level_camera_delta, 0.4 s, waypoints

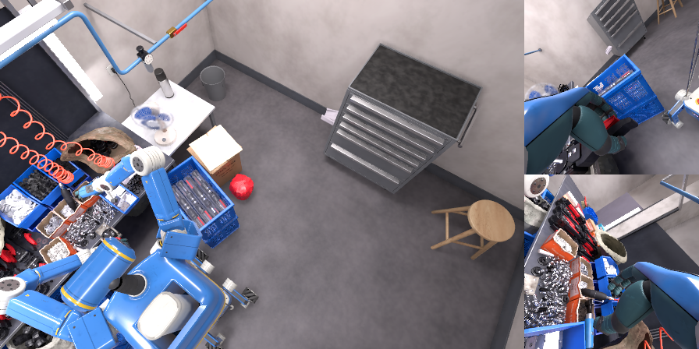R -857 1288 486, -37 90 23, -90 -29 -32, 56, tips 15 11 124, 22 82 125, 4 83 125. L -770 1534 255, 0 100 0, -61 0 -79, 35, tips 15 -21 124, 21 -72 125, 4 -71 125. Base. Camera 1559, -1 91 42, 100 1 0

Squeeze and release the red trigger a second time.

R500500500500500500501t500500500i500500500m500500500 L500500500501500500499t500502500i500505500m500499500 B500500500
